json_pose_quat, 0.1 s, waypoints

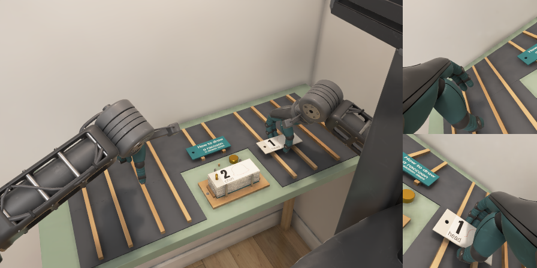R 596 -196 850, 2 0 -100, 99 10 2, 48, tips 15 13 124, 23 76 125, 6 76 125, -10 41 64. L 535 198 948, 2 0 -100, -99 -12 -2, 61, tips 15 -8 124, 24 -84 125, 7 -85 125, -10 -40 66. Base. Camera -22 193 1469, 75 -20 -63, -31 -95 -6
{"right": {"position": [0.596, -0.196, 0.850], "rotation": [0.007, 0.670, 0.742, 0.008], "gripper": 0.048, "thumb": [0.015, 0.013, 0.124], "index": [0.023, 0.076, 0.125], "middle": [0.006, 0.076, 0.125], "ring": [-0.010, 0.041, 0.064]}, "left": {"position": [0.535, 0.198, 0.948], "rotation": [0.008, -0.750, 0.661, -0.009], "gripper": 0.061, "thumb": [0.015, -0.008, 0.124], "index": [0.024, -0.084, 0.125], "middle": [0.007, -0.085, 0.125], "ring": [-0.010, -0.040, 0.066]}, "base": [0.000, 0.000, 0.000]}

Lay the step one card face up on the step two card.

{"right": {"position": [0.593, -0.189, 0.867], "rotation": [0.004, 0.667, 0.745, 0.011], "gripper": 0.045, "thumb": [0.015, 0.014, 0.124], "index": [0.024, 0.076, 0.125]}, "left": {"middle": [0.007, -0.085, 0.126]}}
